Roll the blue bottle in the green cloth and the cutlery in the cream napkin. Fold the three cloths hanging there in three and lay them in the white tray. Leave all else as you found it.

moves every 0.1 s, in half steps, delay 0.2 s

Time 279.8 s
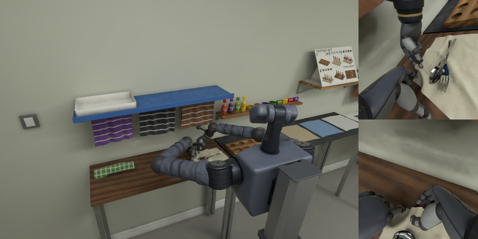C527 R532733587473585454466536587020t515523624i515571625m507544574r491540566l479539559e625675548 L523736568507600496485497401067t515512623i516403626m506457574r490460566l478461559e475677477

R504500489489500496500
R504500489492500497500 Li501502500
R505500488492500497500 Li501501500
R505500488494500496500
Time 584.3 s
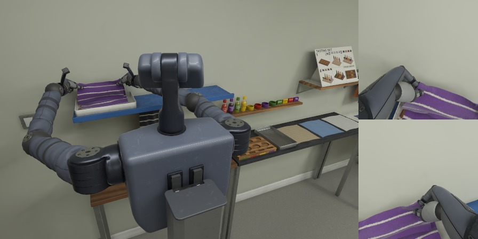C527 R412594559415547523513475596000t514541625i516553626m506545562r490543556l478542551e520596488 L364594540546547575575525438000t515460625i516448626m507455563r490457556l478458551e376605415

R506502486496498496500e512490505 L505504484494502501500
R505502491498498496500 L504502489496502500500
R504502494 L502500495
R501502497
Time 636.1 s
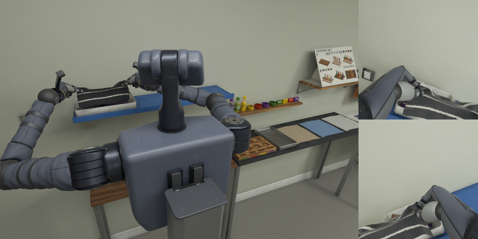C527 R429585527412543521512477597000t515539625i516552626m507545563r490543556l478542551e544598493 L378587507549543576575523438000t515460626i517447626m507455563r490457556l478458551e366616387

hold
R503500496 L503498496e497496495
R503500492 L504500494e496494491
R505500488e507494501 L504500489
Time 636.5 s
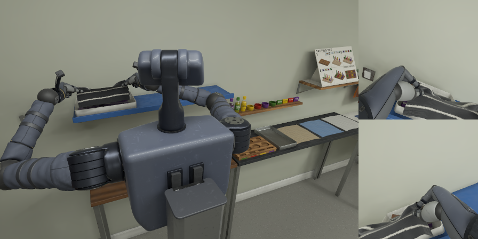C527 R429585527412543521512477597000t515539625i516552626m507545563r490543556l478542551e544598493 L378587506550543576575522438000t515460626i517447626m507455563r490457556l478458551e366616387

R506500486 L506500486
R506500486 L508498485
R506498486 L506498486
R506500486501500502500 L506500486
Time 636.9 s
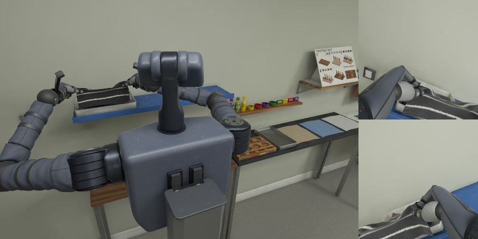C527 R430586524412543521512477597000t515539625i516552626m507545563r490543556l478542551e545597493 L379587504550542576575523438000t515460626i517447626m507455563r490457556l478458551e365615384

R506500486 L505500487501502502500
R505500488 L504500489
R503500492 L504500494500500500500
L503500496
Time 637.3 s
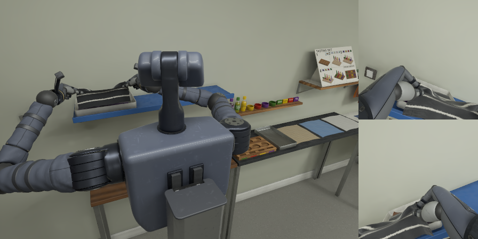C527 R431585521412542522513477596000t515539625i516552626m507545563r490543556l478542551e546598493 L380587501550543576575523438000t515460626i517447626m507455563r490457556l478458551e364615382

hold
hold
hold
hold
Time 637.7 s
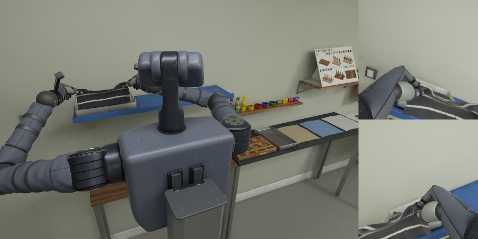C527 R431585520412542522513477596000t515539625i516552626m507545563r490543556l478542551e546598493 L381587500550543576575523438000t515460626i517447626m507455563r490457556l478458551e364615381

L500498500
hold
hold
hold
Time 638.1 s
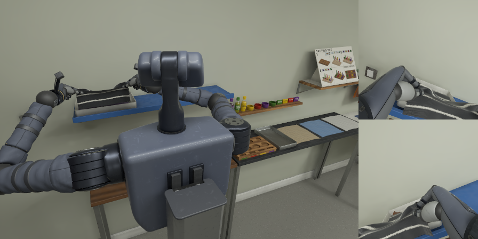C527 R431585520412542522512477596000t515539625i516552626m507545563r490543556l478542551e546598493 L381587501550543576575523438000t515460626i517447626m507455563r490457556l478458551e364615381

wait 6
R503500496 L503500496
R505500493 L503500492
R505498488 L505500487
R506498486 L508500485
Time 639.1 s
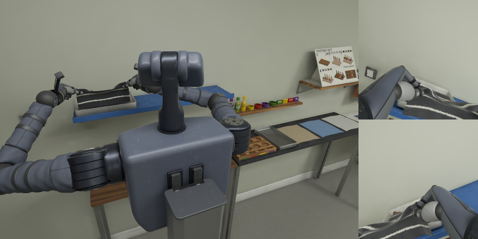C527 R431586520412542521512477596000t515539625i516552626m507545563r490543556l478542551e546598493 L381587500550543576575523438000t515460626i517447626m507455563r490457556l478458551e364615381

R505498484 L505500484
R506500486 L506500486
R505500488499500498500 L505500488
R503500492 L503498492
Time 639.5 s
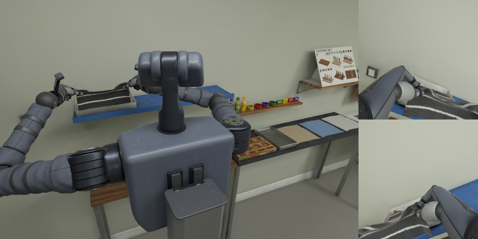C527 R433585517412542522512477596000t515539625i516552626m507545563r490543556l478542551e547599493 L382587497550543576575523438000t515460626i517447626m507455563r490457556l478458551e364615378

hold
hold
hold
hold
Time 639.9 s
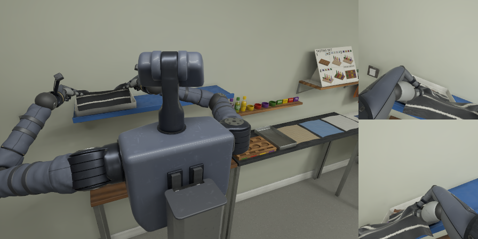C527 R433585516412543521512477597000t515539625i516552626m507545563r490543556l478542551e547598493 L382587496550543576575523438000t515460626i517447626m507455563r490457556l478458551e363615376

hold
hold
hold
hold
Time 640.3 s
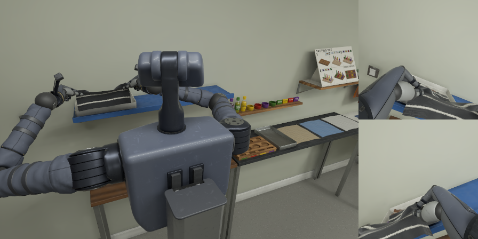C527 R433585516412543521512477597000t515539625i516552626m507545563r490543556l478542551e547598493 L382587496550543576575523438000t515460626i517447626m507455563r490457556l478458551e363615376

hold
hold
hold
R498498505 L499500507
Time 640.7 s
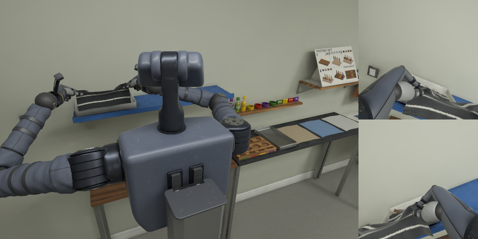C527 R433585516412543521512477597000t515539625i516552626m507545563r490543556l478542551e547598493 L382587496550543576575523438000t515460626i517447626m507455563r490457556l478458551e363615376

R495498513 L495500513
R493496521501500502500e500496500 L491498522502500499500
R491496527e496492500 L489496528
R490496529e491494500 L490494529
R490496529e491498500 L489494528
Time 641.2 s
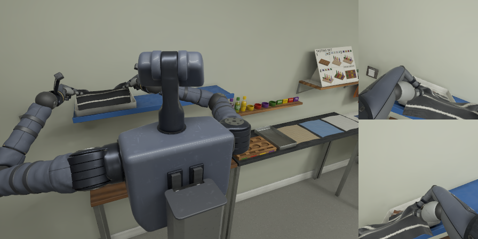C527 R432585518412542521512477596000t515539625i516552626m507545563r490543556l478542551e547598493 L381587498550542576575523438000t515460626i517447626m507455563r490457556l478458551e364615379

R489492528501500502500e491496500 L489492528
R489492528e491494500 L489494528503498501500
R489490528503500501500 L488492526
R491490527504500503500 L489492528503500501500
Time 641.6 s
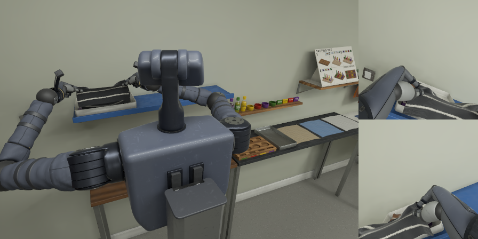C527 R430584525412542522513477596000t515539625i516552626m507545563r490543556l478542551e545597493 L379586505550542576575523438000t515460626i517447626m507455563r490457556l478458551e365615385

R491490527 L489488528504500500500
R491490527502502504500 L491490527
R491488527504502504500 L490488525504498500500
R490488525 L489486523506498499500
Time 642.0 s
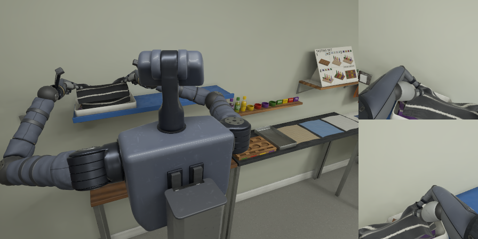C527 R427582531411540522513475596000t515539625i516552626m507545563r490543556l478542551e543596493 L376584511550540577575525439000t515460626i517447626m507455563r490457556l478458551e367615391

R490486525502500504500 L489486523
R490484525503500505500 L490484525504500500500
R492486524504500504500e487490500 L490484525506500499500
R492484524504502503500 L490484525
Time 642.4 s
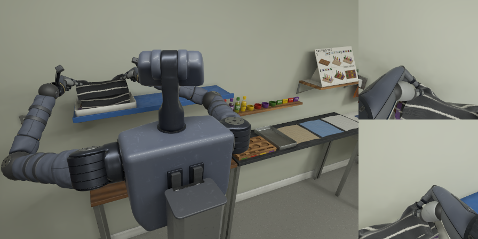C527 R425579537410538523514474595000t515539625i516552626m507545563r490543556l478542551e540596493 L374581517549538579575527440000t515460626i517447626m507455563r490457556l478458551e368614396

R491482522504502503500 L491482522504498500500
R491480522 L491482522504498500500
R493480521504500503500 L493480521504498500500
R492478520 L492480520
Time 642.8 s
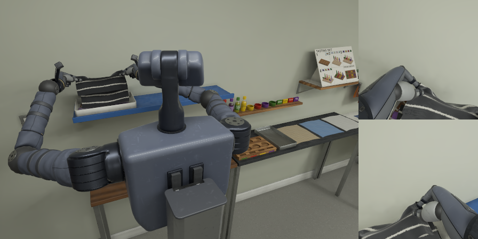C527 R423575542410535525515471595000t515539625i516552626m507545563r490543556l478542551e537594492 L372577522549535580576528441000t515460626i517447626m507455563r490457556l478458551e370613402

R495478521502502504500 L492478520503500501500
R494478519504502503500 L492478520504500500500
R492478520 L492478520
R492476520504500503500 L492478520503498501500
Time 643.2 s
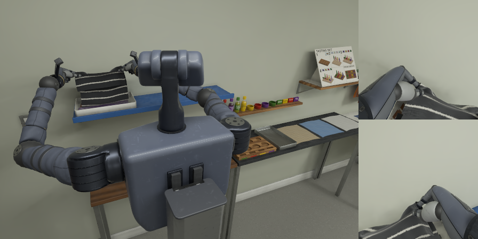C527 R421571547409532526516470594000t515539625i516552626m507545563r490543556l478542551e533592492 L370573527549533581576530442000t515460626i517447626m507455563r490457556l478458551e372610407

R494478519 L492476520504498500500
R494478519502502504500 L494478519504500500500e507478519
R494476519504502503500 L493476517504500500500
R493478517504500504500 L493476517504498500500
